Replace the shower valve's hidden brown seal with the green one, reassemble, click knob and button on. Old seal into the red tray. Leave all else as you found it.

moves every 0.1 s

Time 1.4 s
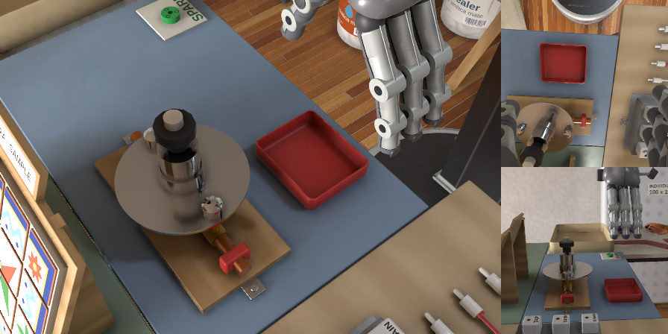C554 R523609360500600500560500420152t500408676i530590678m500590678r470590678e594503418

hold
Ri500503499r500503499
Ri500513494r500513494
Ri500520490r500520490
Ri500528483r500528483
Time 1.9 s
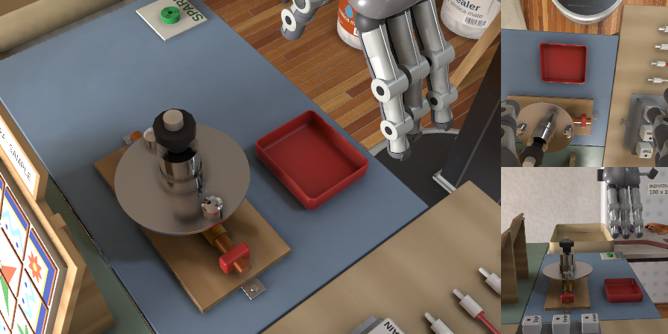C554 R523609360500600500560500420152t500408676i530606671m500590678r470606671e594503418

Ri500522485r500522485
Ri500511491r500511491
Ri500506495r500506495
hold
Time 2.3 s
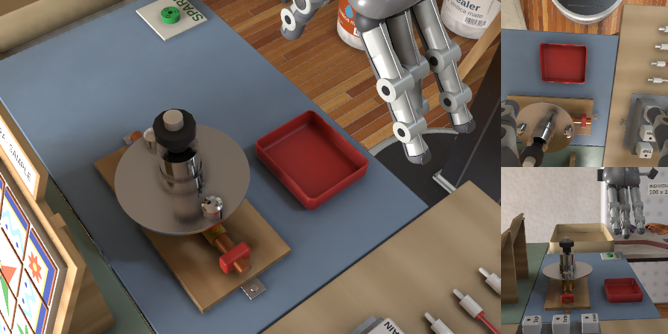C554 R523609360500600500560500420152t500407676i530623659m500590678r470623659e594503418

Rt500501500m500499500
R493501500500502500500t500509500m500491500
R482502499500505500500t500512500m500488500
R471504498500513500500t500511499m500489499
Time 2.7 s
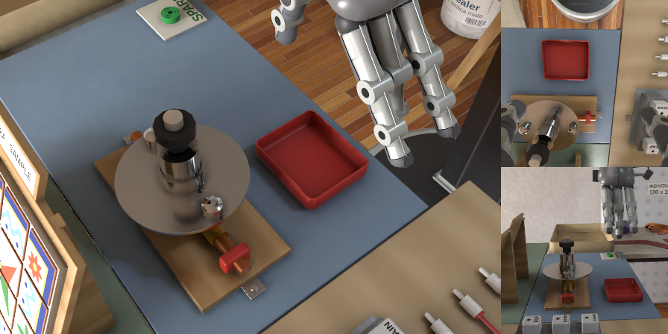C554 R517609360500600500555500416139t500417677i530625657m500580679r470625657e591504417

R462505498500524500500t500509499m500490499
R458506498500530500500t500507500m500489500
R458506498500531500500t500507500m500488500
R458506498500532501500t500507500m500488500
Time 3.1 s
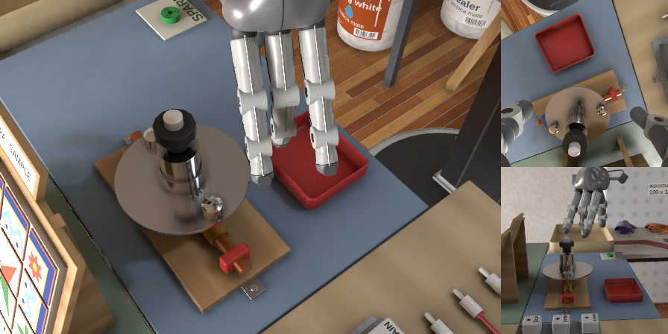C554 R499612359501600500512500401117t500426676i530625657m500566678r470625657e579510410

R458506498500532501500t500507500m500488500
R459506498499531501500t500508500m500488500
R459505498499531501500t500508499m500488500
R465504498500523501500t500509499m500488500
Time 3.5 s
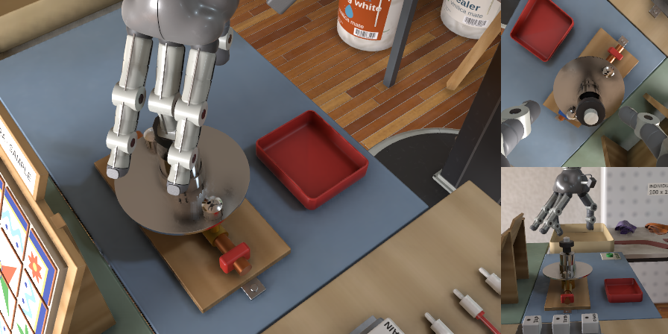C554 R481614358501600500465500407094t500434676i530625657m500552678r470625657e567520403

R475504498500510501500t500509500m500488500
R486502499t500509500m500495500
Rt500510500m500495500
Rt500510500
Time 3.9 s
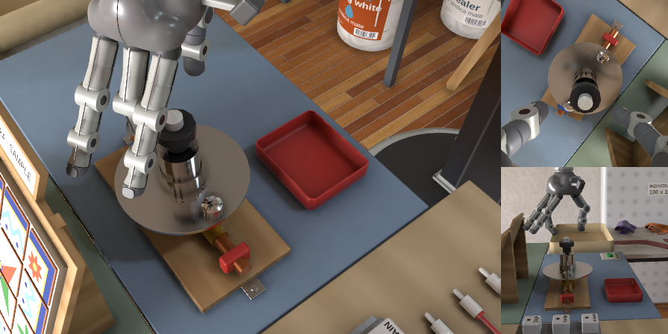C554 R475615358500600500460500408075t500445676i530625657m500543678r470625657e562525401

R500500500t500510500
R499500500500500500500t500501500m500498500
Rt500508499i500498502m500485497r500498502
Rt500518497i500495504m500470492r500495504
